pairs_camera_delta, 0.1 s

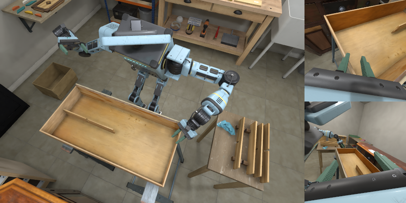R -452 -299 930, 65 69 -32, -66 30 -69, 110. L 141 224 933, -63 67 40, -49 -73 47, 34. Base. Camera 1093, 2 -51 -86

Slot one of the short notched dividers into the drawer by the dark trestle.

R: position x=+0 y=+0 z=+0 rotation rx=+0.0 ry=+0.0 rz=+0.0 | L: position x=+53 y=-6 z=+6 rotation rx=+0.1 ry=-2.7 rz=-3.6 | base forward=+0 left=+0 turn_left=+0.0
